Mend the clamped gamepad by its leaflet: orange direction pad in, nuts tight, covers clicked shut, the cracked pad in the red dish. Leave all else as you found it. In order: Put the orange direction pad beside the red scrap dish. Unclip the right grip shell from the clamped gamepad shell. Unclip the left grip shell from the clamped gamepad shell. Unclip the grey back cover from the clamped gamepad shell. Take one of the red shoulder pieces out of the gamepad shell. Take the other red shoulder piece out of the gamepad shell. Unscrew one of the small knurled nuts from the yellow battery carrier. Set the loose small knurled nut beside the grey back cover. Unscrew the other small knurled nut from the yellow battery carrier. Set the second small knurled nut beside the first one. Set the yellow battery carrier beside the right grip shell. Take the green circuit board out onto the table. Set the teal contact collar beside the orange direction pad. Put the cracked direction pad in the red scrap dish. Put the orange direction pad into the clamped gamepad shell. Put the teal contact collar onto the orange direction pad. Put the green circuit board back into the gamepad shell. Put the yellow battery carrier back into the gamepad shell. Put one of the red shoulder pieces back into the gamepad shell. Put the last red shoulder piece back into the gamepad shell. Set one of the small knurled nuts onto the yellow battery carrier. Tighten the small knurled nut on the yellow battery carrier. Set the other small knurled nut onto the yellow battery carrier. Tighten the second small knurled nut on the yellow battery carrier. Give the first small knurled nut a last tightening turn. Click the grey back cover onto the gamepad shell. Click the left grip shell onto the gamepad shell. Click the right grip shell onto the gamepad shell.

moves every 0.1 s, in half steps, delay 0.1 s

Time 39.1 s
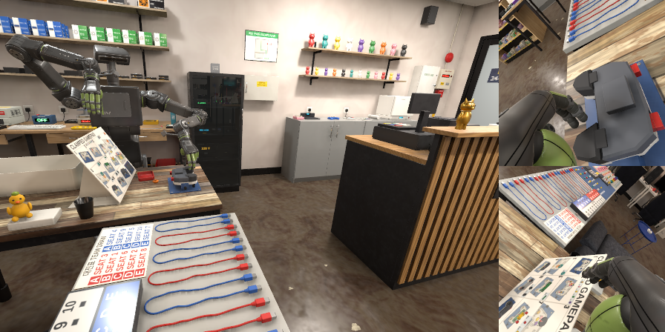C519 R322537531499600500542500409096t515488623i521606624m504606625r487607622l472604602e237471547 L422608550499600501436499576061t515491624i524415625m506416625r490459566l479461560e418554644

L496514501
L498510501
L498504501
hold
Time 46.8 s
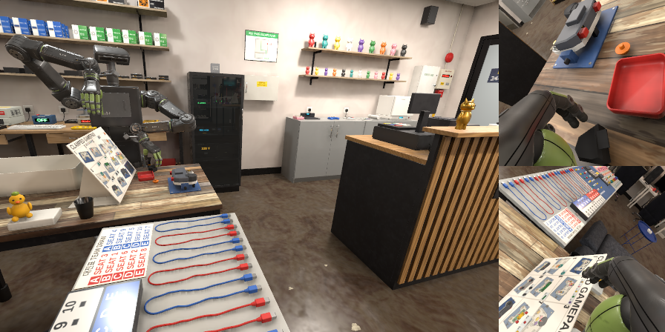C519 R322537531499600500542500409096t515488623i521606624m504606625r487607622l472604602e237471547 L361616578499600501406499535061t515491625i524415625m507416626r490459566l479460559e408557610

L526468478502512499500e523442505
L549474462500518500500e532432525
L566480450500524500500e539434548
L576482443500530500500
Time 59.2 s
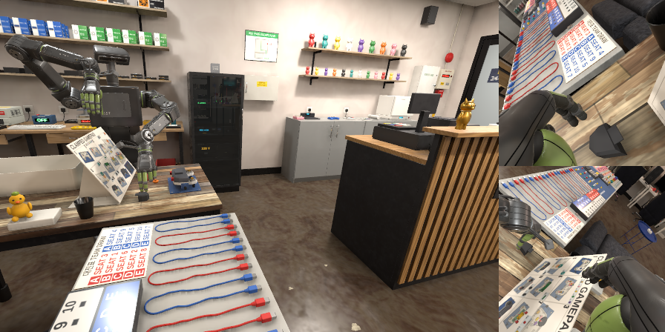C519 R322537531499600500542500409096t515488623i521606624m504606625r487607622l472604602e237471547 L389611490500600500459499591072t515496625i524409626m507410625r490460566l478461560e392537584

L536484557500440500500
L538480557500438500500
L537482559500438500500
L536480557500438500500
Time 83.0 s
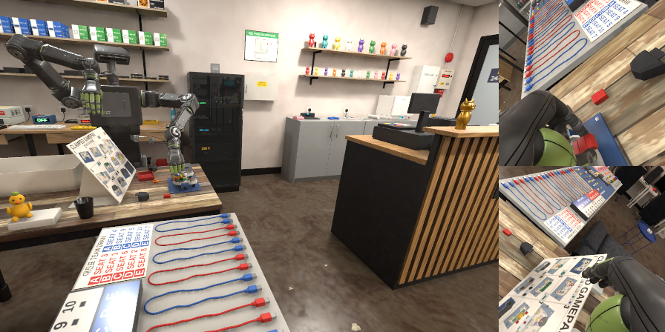C519 R322537531499600500542500409096t515488623i521606624m504606625r487607622l472604602e237470547 L411612518499600501463499593006t516468623i516438624m507457568r490460561l479460555e412528607

L498490501t501492498i501508498m500500497l500500498
L498484501i501509498m500500497r500499497l500499498
L498482501t500491498l500499498
L498482501m500499498
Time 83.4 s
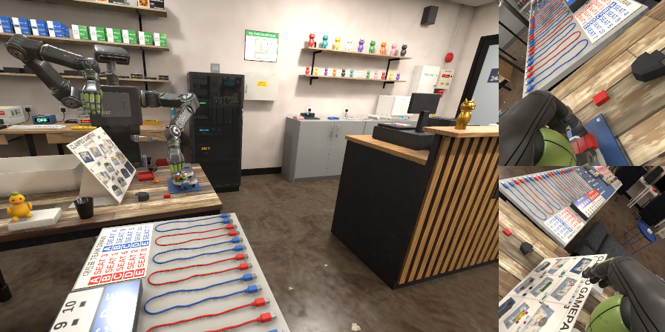C519 R322537531499600500542500409096t515488623i521606624m504606625r487607622l472604602e237470547 L411610518499600501463499593006t516468623i515438625m507457564r491460558l479460553e412527608

L499484503t501490498i502510497r499499499l500499499
Lt501489497i502511496m500499499l500499499
Lr499499499
L496498501i502512497r500498499
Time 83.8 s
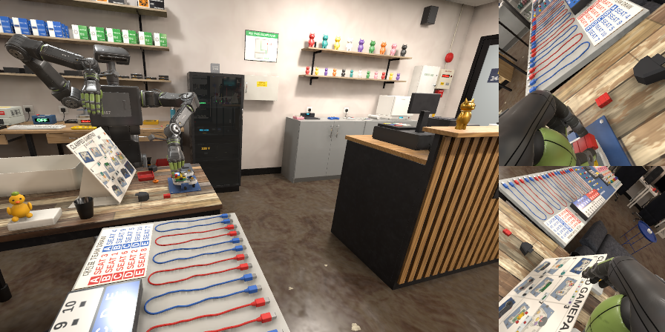C519 R322537531499600500542500409096t515488623i521606624m504606625r487607622l472604602e237470547 L411608518499600500463499593006t516468624i516439625m507455563r490459557l478458551e413526608

hold
Lt501488496i502512496
hold
L492494501t501487496i501513495
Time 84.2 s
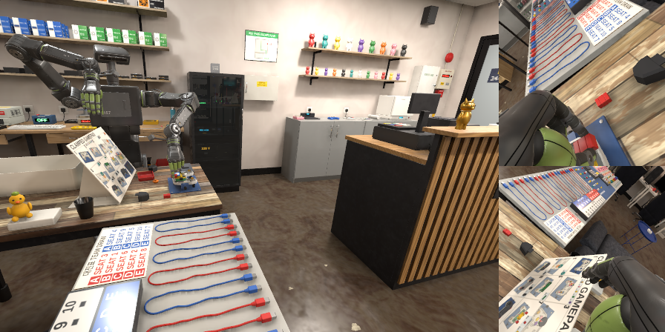C519 R322537531499600500542500409096t515488623i521606624m504606625r487607622l472604602e237470547 L411608518499600501463499593006t516468624i516439625m507455563r490457556l478458551e413526608

L482488496
L463484489499498498500
L440490484499496498500
L426496481500496500500e477498463
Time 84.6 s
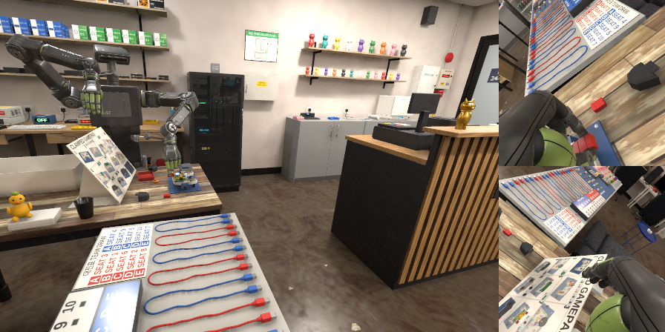C519 R322537531499600500542500409096t515488623i521606624m504606625r487607622l472604602e237470547 L406606516500600500462500593006t516467624i515439625m507455563r490457556l478458551e412525607

L421500478500496500500e470496455
L425502479500496500500
L435506484500496500500
L445510487
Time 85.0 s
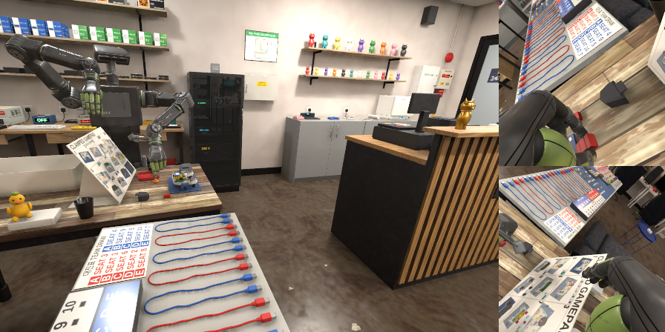C519 R322537531499600500542501409096t515488623i521606624m504606625r487607622l472604602e237471547 L390607511500600501460499591006t516468624i515439625m507455563r490457556l478458551e407525599

L452518489500498500500
L461526490
L468534492500498500500
L475540494e478524478
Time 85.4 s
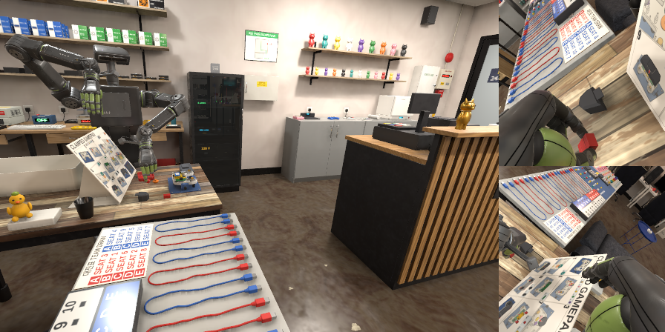C519 R322537531499600500542500409096t515488623i521606624m504606625r487607622l472604602e237471547 L380612508499600501458499591006t516468624i515439625m507455563r490457556l478458551e402529593

L482544498e478524480
L491542499
L496534501
L499522503
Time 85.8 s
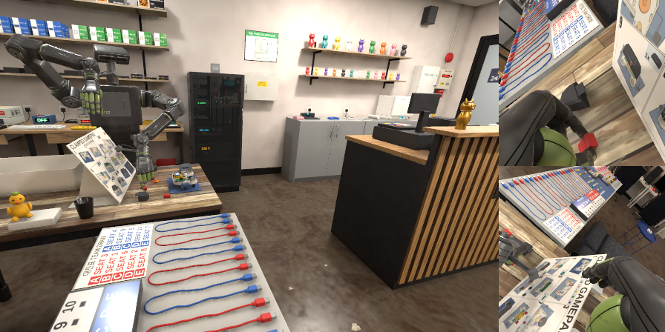C519 R322537531499600500542500409096t515488623i521606624m504606625r487607622l472604602e237470547 L377622507500600501458499591006t516468624i515439625m507455563r490457556l478458551e398534589

L499508503
Lt501493498i501506498
Lt500499500i500500501
Lt500502500i500498500
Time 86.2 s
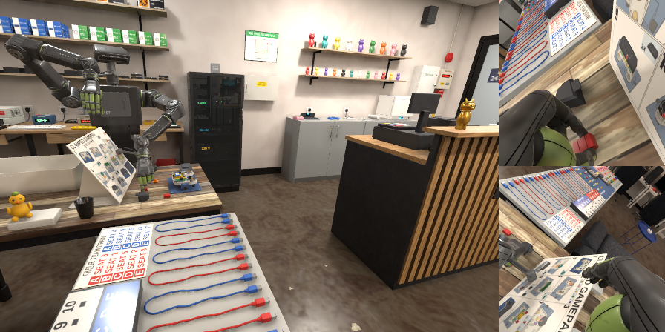C519 R322537531499600500542500409096t515488623i521606624m504606625r487607622l472604602e237470547 L377624508500600501458499591006t516468624i515438625m507455563r490457556l478458551e397537589

Lt500504500i500496500
Lt500507500i500494499m500500502r500501502l500501501
Lt500507500i500493500m500503504r500503503l501503503
Li500496500m500501509r500502506l500501504
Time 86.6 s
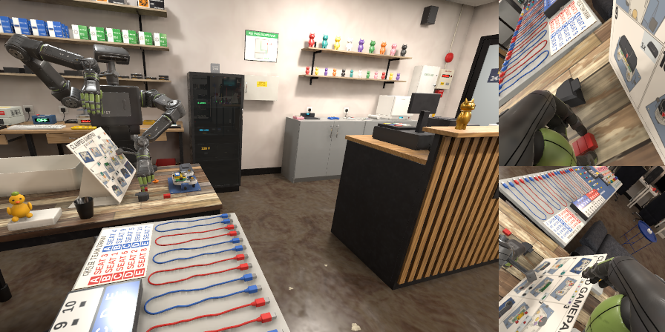C519 R322537531499600500542500409096t515488623i521606624m504606625r487607622l472604602e237470547 L377624508500600501458499591014t515473624i515433625m507455564r490458557l478459551e397537589

L498498501m500501507r500501504l500501503
L498492501m499499506r500500503l500499504
L498484501m499499503r500500502l501501504
L501476502m500500502r500500502l501501504
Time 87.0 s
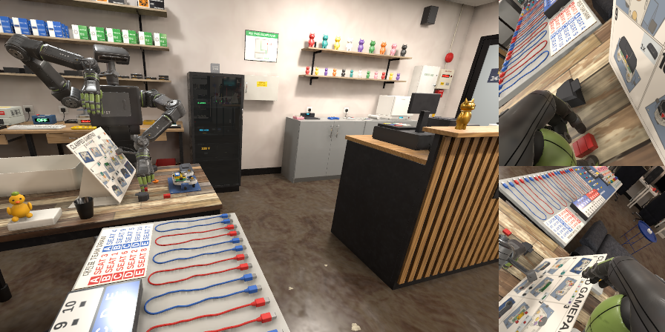C519 R322537531499600500542500409096t515488623i521606624m504606625r487607622l472604602e237470547 L377623508500600501458499591018t515476624i515430625m506457572r490460562l478460556e397537589

L501472502m500500502r500500502
L501474502m500500501r500500502
Lr500500502
Lr500500502
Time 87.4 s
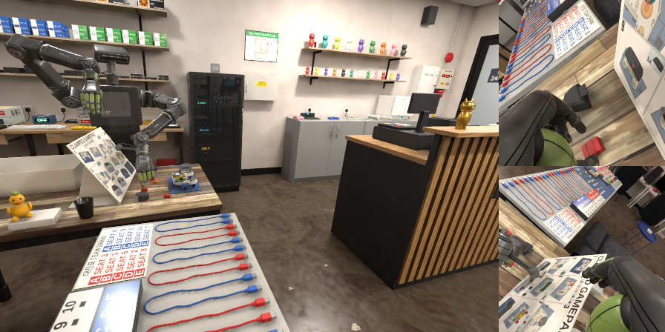C519 R322537531499600500542500409096t515488623i521606624m504606625r487607622l472604602e237470547 L377619508500600501458499591018t515477624i515430625m506457574r490460564l479461559e398534590

L498498501
hold
L501492504
L509482508
L526474514500506500500t500497500i500503500
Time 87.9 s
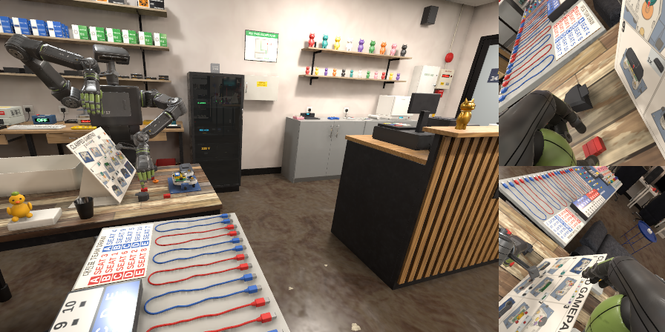C519 R322537531499600500542501409096t515488623i521606624m504606625r487607622l472604602e237470547 L378618508500600501458499591018t515477624i515430625m506457574r490460566l479461559e399533590

L546474523500510500500e532474533
L564476533500514500500i500503500e543474545
L579474539500518500500t500497500i500503500e545476559
Re501502497 L586472541500520500500e544476561
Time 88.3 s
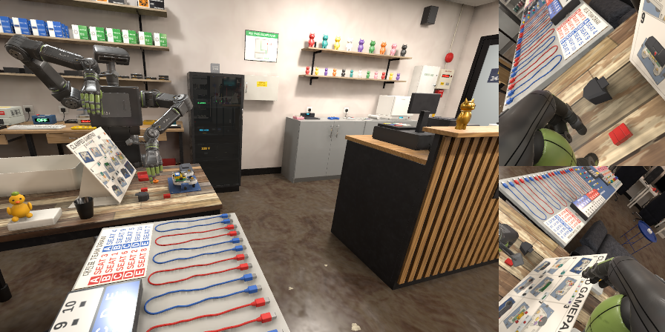C519 R322537531499600500542500409096t515488623i521606624m504606625r487607622l472604602e237471547 L389613513500600501466499594014t515474624i516433625m506457574r490460566l479461559e405529597

L586474543500518500500
L584474541501518502500i499501500e536496564
L584472541501520502500t500498500i500503500e532502563
L576478538502518499500t499499500i499501500
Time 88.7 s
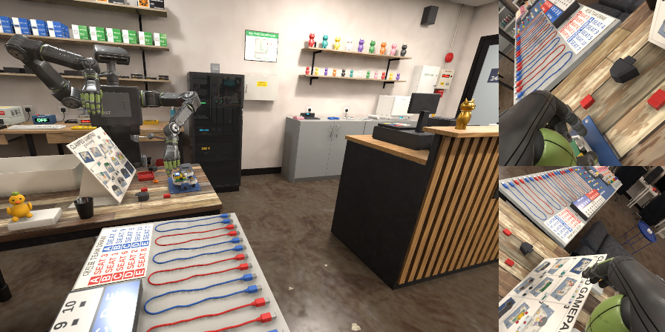C519 R322537531499600500542500409096t515488623i521606624m504606625r487607622l472604602e237471547 L408607522499600501479499598012t516472624i515434625m506457574r490460566l479461559e414525611

L563484531501514497500t500496499i501504499r500500499
L544494523500512500500t500501500i500499500r499500500
L527512516500508500500t500501501r499500500
L511514509r500500501
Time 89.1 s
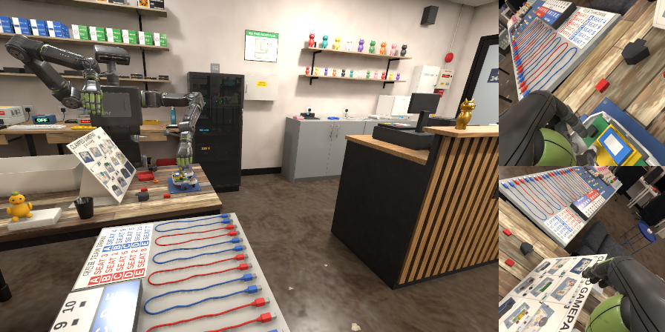C519 R322537531499600500542500409096t515488623i521606624m504606625r487607622l472604602e237471547 L420605528499600501489499599009t515470623i516436625m506457574r490460566l479461559e418526621

L501506502
L498500501
hold
hold
L498500501499502498500t500496499i500502500r500500499
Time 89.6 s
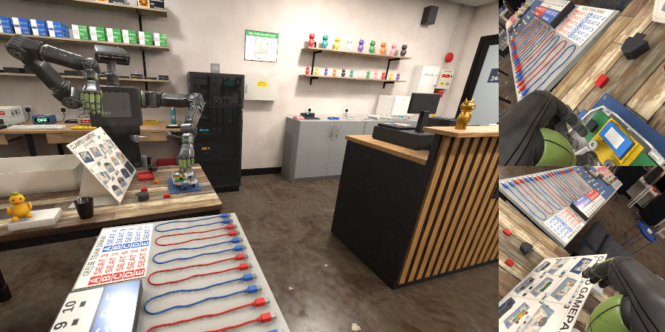C519 R322537531499600500542500409096t515488623i521606624m504606625r487607622l472604602e237471547 L421607529499600501490499599011t515471625i516435625m506457574r490460566l479461559e418527621

L496506501t501490497i501507498m500500498r500500498l500500499
L496512501t500496499i500502499m500499500r500500499l500499500
L496516501t500502501i499499501m500500501r500500501l500500501
L498512501r500500501l500500501
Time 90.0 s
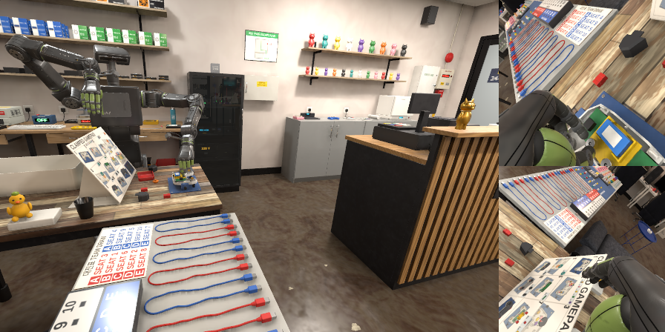C519 R322537531499600500542500409096t515488623i521606624m504606625r487607622l472604602e237471547 L421609529500600500491500600003t516465623i516439624m506456573r490460565l479461559e418528621

L498508501
Lt500502500
hold
Li500498500
hold
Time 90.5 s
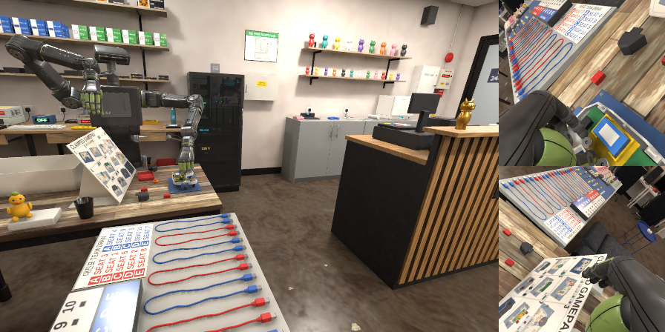C519 R322537531499600500542500409096t515488623i521606624m504606625r487607622l472604602e237471547 L421611529500600500491500600008t515470624i516438625m506457575r490460566l478461560e418529620

Lt500495500i500504500
hold
L496500499502496499500t500495500i500504500
L496500501502486499500t500497499i501504499
L496498501500474500500t502484494i503517493m500500497r500500498l501500498
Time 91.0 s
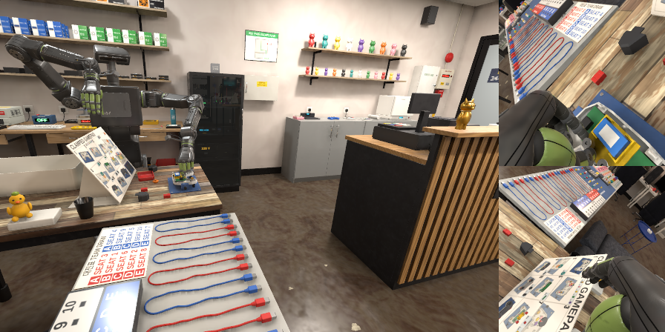C519 R322537531499600500542501409096t515488623i521606624m504606625r487607622l472604602e237471547 L421611528500600501488499599004t515467625i515440626m506457575r490460566l478461560e418529620

L496498501500468500500t504472487i506528486r500500497l501500497
L496498501500468500500t505469485i507532483m500500497
L498496501499468498500t506465481i508536479m500500497r500500497l501500497
L498496501499466498500t507464481i508536478m500500497r500500497
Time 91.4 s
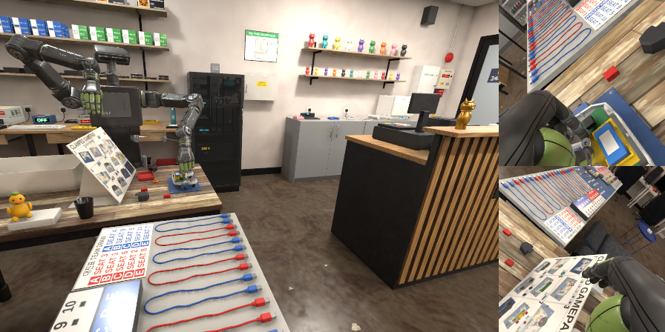C519 R322537531499600500542500409096t515488623i521606624m504606625r487607622l472604602e237471547 L421612529500600501466499594000t514464623i516441625m506456572r490460563l479461557e418528619

L498496501500466500500t507466482i508535479m500500497l501500498
L498496501500466500500t507468484i507532482m500500497r500500497l500500498
L498496501500468500500t506470486i506529485m500500497l500500498
L498496501500468500500t506472487i505526487m500500497r500499497l500500498
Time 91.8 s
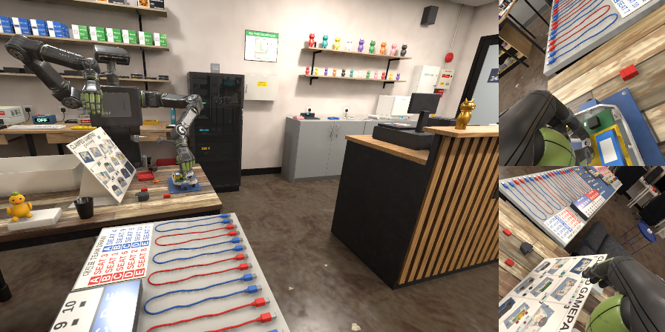C519 R322537531499600500542500409096t515488623i521606624m504606625r487607622l472604602e237471547 L421612529500600501444499583000t514465624i516443625m506456568r490460560l479461554e417529617

L498496501499468498500t505474488i505525488m500500497l500499498
L497496499499470498500t503481492i503518492
L497496499500482500500t501493498i501507498m500500501r500500501l500500501
L497494499500494500500t500501500i500499500r500501501
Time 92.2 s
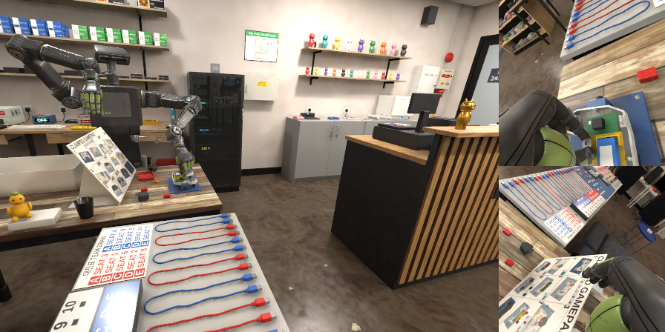C519 R322537531499600500542500409096t515488623i521606624m504606625r487607622l472604602e237471547 L421612529500600501427499568002t515466624i516443625m507456565r491459558l479460552e416531614

Lt500502500i500497500
Lt500502500i499497500
L496496501500500500500
L499498503500506500500t501501500i500499500
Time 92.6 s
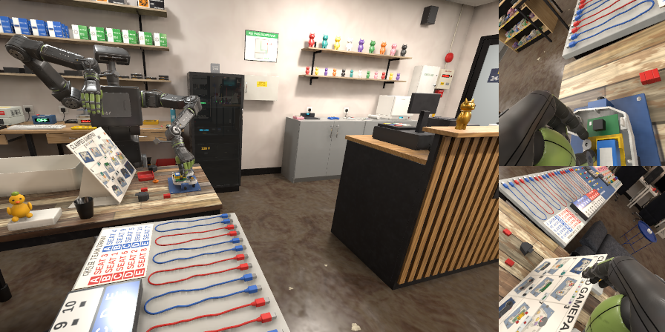C519 R322537531499600500542500409096t515488623i521606624m504606625r487607622l472604602e237471547 L421611529500600501426499567006t514469624i516440625m507456567r491460559l479461554e415531614

L504500505500540500500
L507500508503574501500e515484533
L504498505503576501500t500501500i500499500m500500502r500500502l500500502e510478522
L496498501500560500500i500498500m500501503
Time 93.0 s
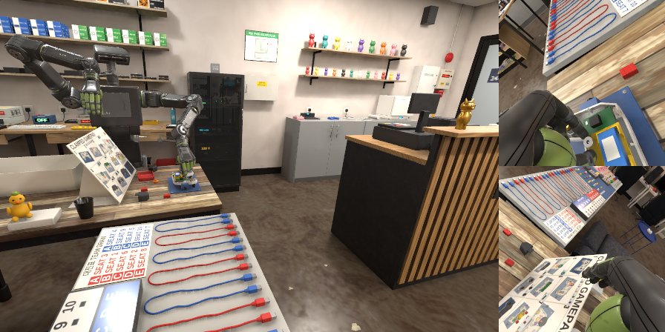C519 R322537531499600500542500409096t515488623i521606624m504606625r487607622l472604602e237471547 L422612529500600502454498589007t515469624i516439625m507456567r491460559l479461554e417529618

L491498499500552500500i499498500m500502504l501501503
L493498498500546500500t500496501i500502501m500500506r499499506l500500505
L496498499498528501500
L496498501t500495500i500503500
